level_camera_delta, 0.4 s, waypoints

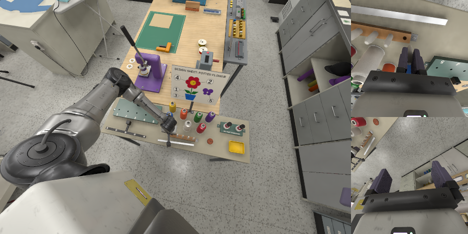R 411 292 -102, 0 100 0, 77 0 -63, 94. L -38 800 201, 0 100 0, -98 0 20, 12. Base. Head 39 69. Camera 895, 0 93 36, 100 0 0

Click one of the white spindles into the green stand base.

R499500500 L365492563500500500488 B500500500
